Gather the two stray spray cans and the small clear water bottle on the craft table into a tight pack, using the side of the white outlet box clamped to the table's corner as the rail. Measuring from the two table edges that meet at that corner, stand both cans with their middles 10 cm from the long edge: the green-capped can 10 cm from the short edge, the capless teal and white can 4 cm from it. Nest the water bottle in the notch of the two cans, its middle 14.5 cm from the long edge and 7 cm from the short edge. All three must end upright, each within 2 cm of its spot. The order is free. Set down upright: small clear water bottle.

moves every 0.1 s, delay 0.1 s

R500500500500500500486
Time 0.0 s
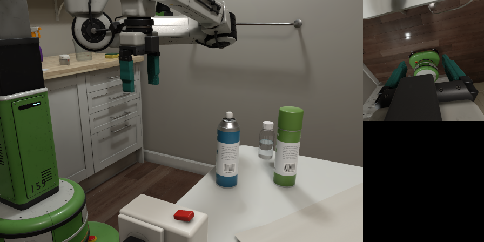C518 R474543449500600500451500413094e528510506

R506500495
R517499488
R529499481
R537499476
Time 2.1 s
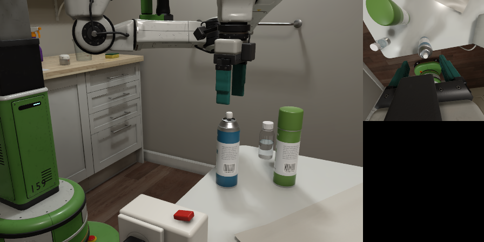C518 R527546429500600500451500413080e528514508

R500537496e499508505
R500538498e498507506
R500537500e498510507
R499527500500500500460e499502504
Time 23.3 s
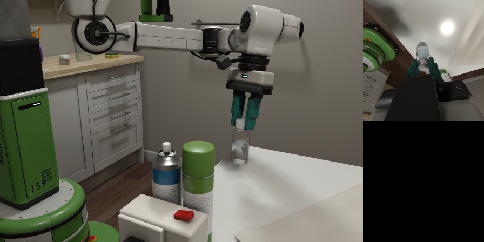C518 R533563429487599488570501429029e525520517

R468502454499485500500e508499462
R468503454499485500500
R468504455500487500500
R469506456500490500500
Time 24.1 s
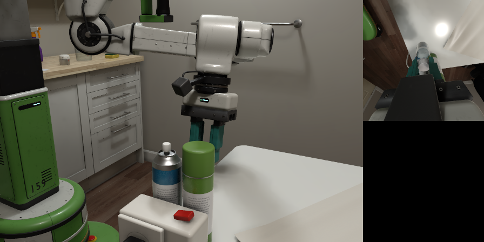C518 R510568394492598485587500452029e529522485

hold
R499500498
R500499500
hold
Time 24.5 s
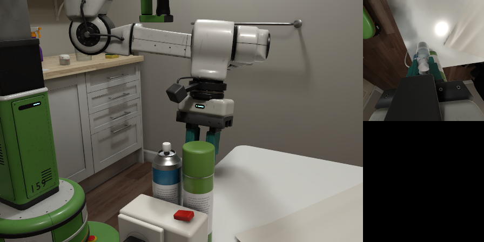C518 R508569392491598485588500452029e528524481

hold
hold
R497503495
R494507489
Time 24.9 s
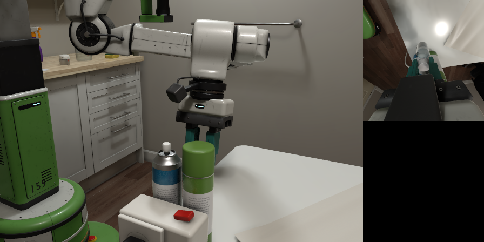C518 R508570392492598485588500452029e528524481

R493510489
R495511493
R497510497
R499508499500500500523
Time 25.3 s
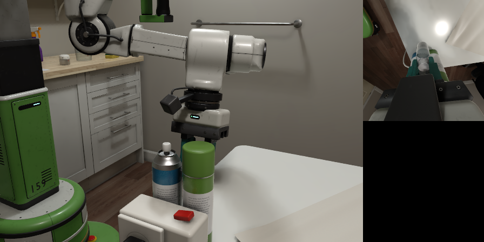C518 R506574388491598485587500452029e528526477

R500504500
hold
hold
hold
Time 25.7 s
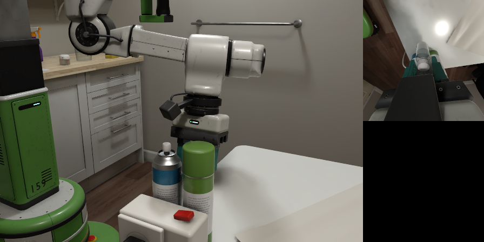C518 R506576388492598485587500452046e527527477

hold
hold
hold
R500487502500500500540
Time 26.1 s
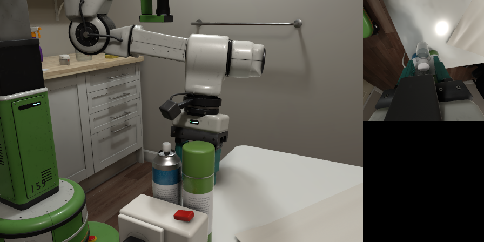C518 R506576388491598485587500452052e527527477

R500473504500500500540
R499461506500500500540
R497455507500500500540
R495451508500500500540e503470503
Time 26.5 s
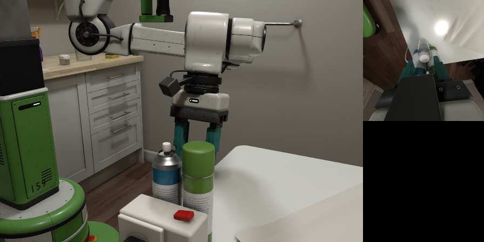C518 R505564389491598485588500452056e528523477

R493452509500500500534
R493457510
R494464508
R496475506
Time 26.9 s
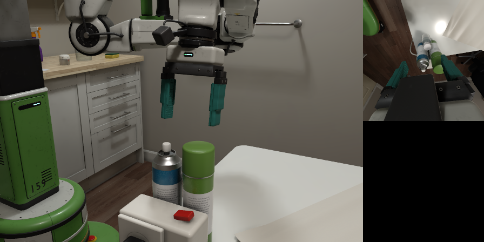C518 R503545393492598484588500452092e529512479

R497484504
R498493502
R499497501
hold
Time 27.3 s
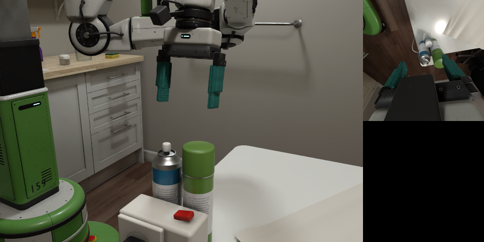C518 R502539395492598484588500452094e529508479

hold
hold
hold
hold
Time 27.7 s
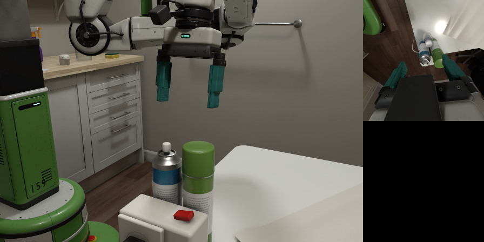C518 R502539395491598485587500452094e529508479

hold
hold
hold
hold
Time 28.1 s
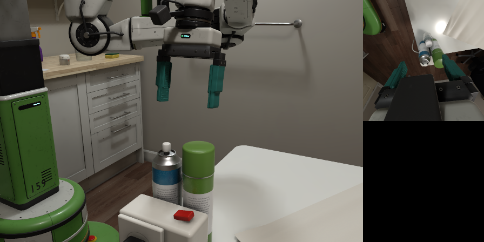C518 R502539395492598485588500452094e529508479

done
